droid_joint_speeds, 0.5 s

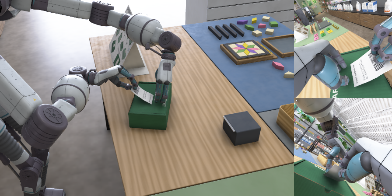R joints 69 36 -97 122 -40 -102 97, 631 -60 149, 79 -17 -59, 58 -12 80, 0, tips 22 48 153, 30 63 154, 6 66 154. L joints 84 19 -77 66 108 -65 -48, 743 -85 105, -21 -9 -97, -6 100 -8, 25, tips 21 -35 153, 30 -81 154, 6 -81 154. Torso joints 523. Base. Camera 713 -1281 941, -1 82 -58, 100 -1 -4

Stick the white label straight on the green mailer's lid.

[0.00, 0.00, 0.00, -0.03, -0.02, 0.01, 0.02, 1.00, 0.000, 0.000, 0.000, 0.000, 0.000, 0.000, 0.000, 0.000, 0.000, 0.08, 0.07, 0.01, 0.12, 0.05, -0.07, 0.07, 0.74, 0.000, -0.004, -0.001, 0.000, 0.000, 0.000, 0.000, 0.005, -0.001, 0.001, 0.000, 0.000, 0.000]
